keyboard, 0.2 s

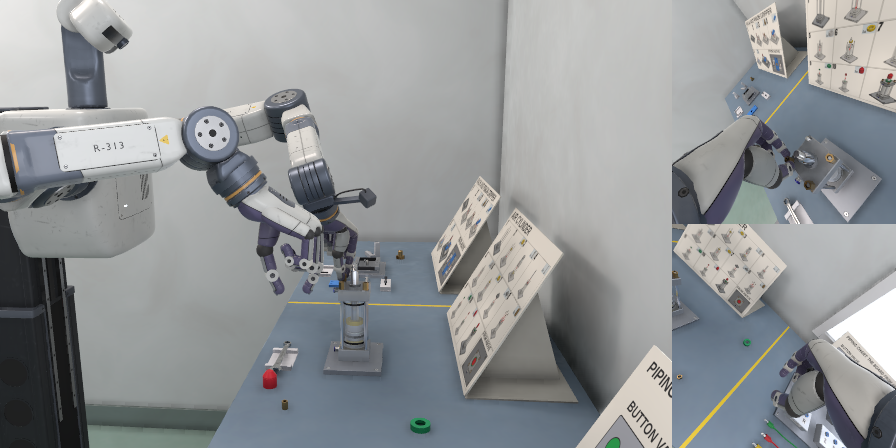R -60 244 784, 0 100 0, 100 0 9, 12, tips 15 28 124, 16 66 126, 7 44 74, -10 40 66, -22 39 60. L 12 341 1172, -1 100 0, -42 0 -91, 0, tips 15 -36 124, 16 -56 125, 6 -44 70, -10 -40 62, -21 -40 55. Base. Camera 517, 0 20 98, 100 1 0

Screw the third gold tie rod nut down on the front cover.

L> d1 e21 middle 0 0 -3 ring 0 0 -2 little 0 0 -1
